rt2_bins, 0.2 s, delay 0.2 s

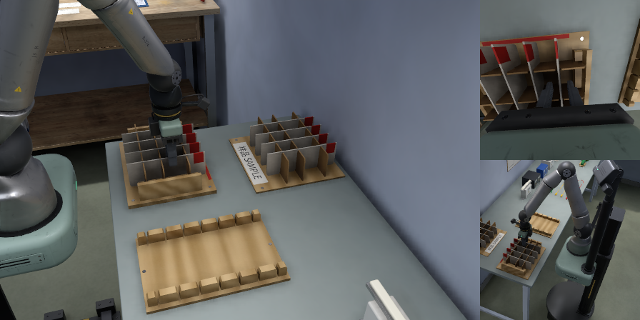R 379 109 82, -1 0 -100, 0 -100 0, 28. Base. Camera 274 -819 725, 24 78 -58, 96 -29 1

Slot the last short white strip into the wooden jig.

0 128 128 162 128 128 128 103 128 128 128
